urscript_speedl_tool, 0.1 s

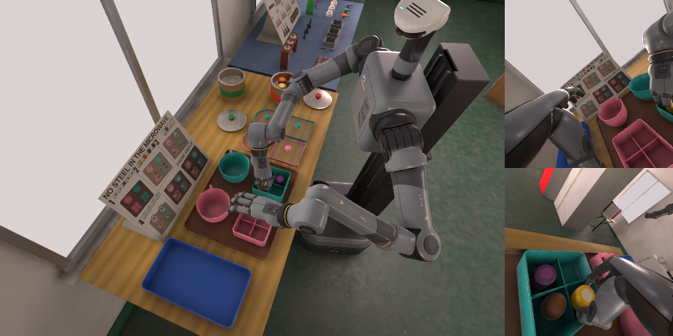R 30 971 576, -15 99 -4, 25 0 -97, 22, tips 17 20 123, 26 72 125, 6 45 63, -14 43 56. L 9 787 353, -24 96 11, 88 27 -40, 96, tips 17 37 107, 32 -130 106, 6 -131 108, -21 -131 103. Base. Camera 1026, -1 83 56, 100 1 0

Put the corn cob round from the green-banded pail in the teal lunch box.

speedl(in_tool([0.002, -0.001, 0.026, 0.00, 0.00, 0.00]), a=5) # right
rq_move(238) # right
set_thumb([0.000, 0.000, 0.000]) # right
set_index([0.000, 0.000, 0.000]) # right
set_middle([0.000, 0.000, 0.000]) # right
set_ring([0.000, 0.000, 0.000]) # right
speedl(in_tool([0.000, 0.000, 0.000, 0.00, 0.00, 0.00]), a=5) # left
rq_move(0) # left
set_thumb([0.000, 0.000, 0.000]) # left
set_index([0.000, 0.000, 0.000]) # left
set_middle([0.000, 0.000, 0.000]) # left
set_ring([0.000, 0.000, 0.000]) # left
set_base([0.000, 0.000, 0.00])
